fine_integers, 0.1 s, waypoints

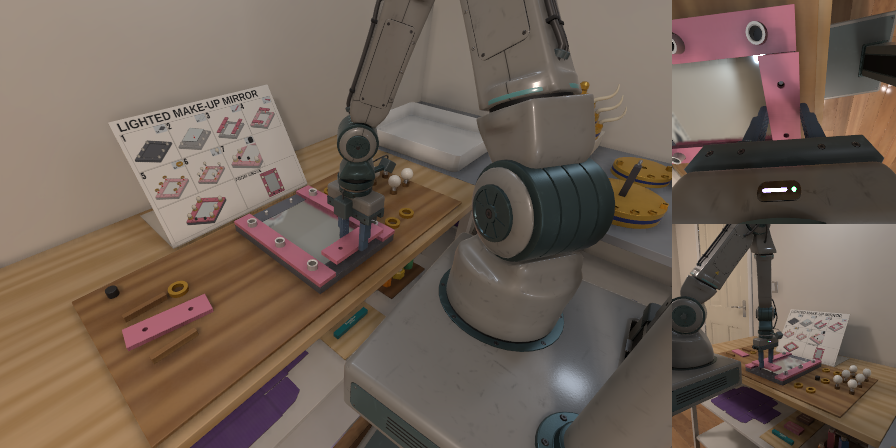R 365 -64 69, 0 0 -100, -100 9 0, 44. Base. Camera 19 410 534, 52 -62 -59, -77 -64 0
36490,-6376,6878,-21235,23136,-8,4382,0,0,0

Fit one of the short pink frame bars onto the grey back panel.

36520,-6340,6907,-21135,23199,74,3382,-1,0,1
